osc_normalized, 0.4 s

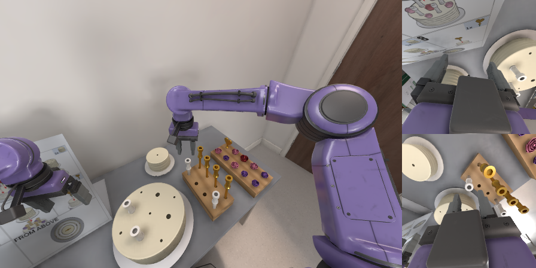R 503 -40 210, 0 -1 -100, -27 -96 1, 42. L 399 339 172, 0 0 -100, 0 -100 0, 94. Base. Camera 134 -18 592, 76 -17 -63, -21 -98 0

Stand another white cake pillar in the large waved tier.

[0.002, -0.009, -0.281, 0.012, -0.001, -0.001, 0.11, 0.000, 0.000, 0.000, 0.000, 0.000, 0.000, -1.00, 0.000, 0.000, 0.000]
